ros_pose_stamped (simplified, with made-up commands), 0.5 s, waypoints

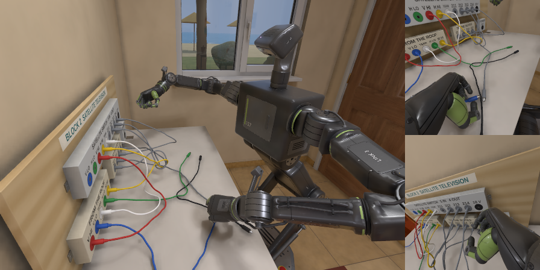R 433 -391 239, 27 77 -58, 94 -34 -1, 10, tips 17 29 106, 18 65 108, 6 44 74, -10 40 66, -21 39 59. L 340 152 46, -37 -35 -86, -68 73 0, 10, tips 17 -29 106, 18 -65 108, 7 -44 74, -10 -40 66, -21 -39 60. Base. Camera 645 551 574, -43 -78 -45, -88 47 3
right_pose: {position: {x: 0.4326, y: -0.3908, z: 0.2388}, orientation: {x: -0.727, y: -0.509, z: -0.374, w: 0.268}}
right_gripper: {position: 0.0101}
right_thumb: {thumb_x: 0.0171, thumb_y: 0.0291, thumb_z: 0.1062}
right_index: {index_x: 0.0175, index_y: 0.0648, index_z: 0.1077}
right_middle: {middle_x: 0.0064, middle_y: 0.0436, middle_z: 0.0742}
right_ring: {ring_x: -0.0098, ring_y: 0.0402, ring_z: 0.0661}
right_little: {little_x: -0.0215, little_y: 0.0392, little_z: 0.0594}
left_pose: {position: {x: 0.3400, y: 0.1524, z: 0.0455}, orientation: {x: 0.355, y: -0.897, z: 0.096, w: 0.244}}
left_gripper: {position: 0.0097}
left_thumb: {thumb_x: 0.0174, thumb_y: -0.0295, thumb_z: 0.1062}
left_index: {index_x: 0.0175, index_y: -0.0646, index_z: 0.1080}
left_middle: {middle_x: 0.0066, middle_y: -0.0438, middle_z: 0.0742}
left_ring: {ring_x: -0.0096, ring_y: -0.0399, ring_z: 0.0661}
left_little: {little_x: -0.0209, little_y: -0.0387, little_z: 0.0599}
base: {forward: 0.0000, left: 0.0000, turn_left: 0.000}

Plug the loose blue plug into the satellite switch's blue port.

right_pose: {position: {x: 0.4325, y: -0.3909, z: 0.2389}, orientation: {x: -0.727, y: -0.509, z: -0.375, w: 0.268}}
right_gripper: {position: 0.0102}
right_thumb: {thumb_x: 0.0169, thumb_y: 0.0294, thumb_z: 0.1064}
right_index: {index_x: 0.0174, index_y: 0.0648, index_z: 0.1077}
right_middle: {middle_x: 0.0064, middle_y: 0.0438, middle_z: 0.0743}
right_ring: {ring_x: -0.0098, ring_y: 0.0402, ring_z: 0.0657}
right_little: {little_x: -0.0213, little_y: 0.0392, little_z: 0.0593}
left_pose: {position: {x: 0.3539, y: 0.1472, z: -0.0041}, orientation: {x: 0.348, y: -0.900, z: 0.093, w: 0.244}}
left_gripper: {position: 0.0100}
left_thumb: {thumb_x: 0.0175, thumb_y: -0.0297, thumb_z: 0.1069}
left_index: {index_x: 0.0173, index_y: -0.0641, index_z: 0.1080}
left_middle: {middle_x: 0.0066, middle_y: -0.0439, middle_z: 0.0735}
left_ring: {ring_x: -0.0097, ring_y: -0.0399, ring_z: 0.0661}
left_little: {little_x: -0.0211, little_y: -0.0392, little_z: 0.0595}
